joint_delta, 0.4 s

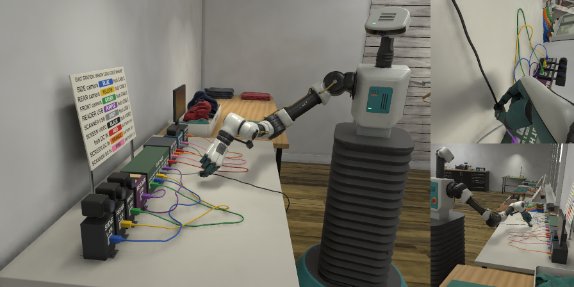R joints 19 49 87 29 -68 -34, 495 -607 842, -2 -62 -78, 93 28 -25, 0, tips 15 37 124, 16 57 126, 6 44 68, -10 40 60, -21 40 54. Torso joints 283. Base. Camera 1624 -132 1325, -89 -35 -28, -37 93 2

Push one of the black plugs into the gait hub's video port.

R761390275430229127501t504530485i506470484m500500497r500501497l500501498 B500500500
